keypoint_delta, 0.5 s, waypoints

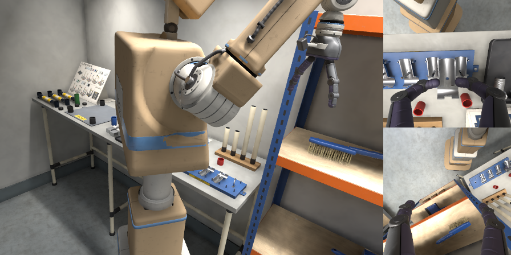R 338 138 641, 0 100 0, -34 0 94, 126, tips 0 -74 146, 0 74 147. L 45 585 1057, 0 100 0, -81 0 59, 27, tips 0 22 130, 0 -21 130. Base. Camera 670, 4 39 92, 99 -10 0

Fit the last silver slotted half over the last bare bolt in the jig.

R500500499500500501500500501 L656493397512499491488499509t500495498i500508496 B500500500
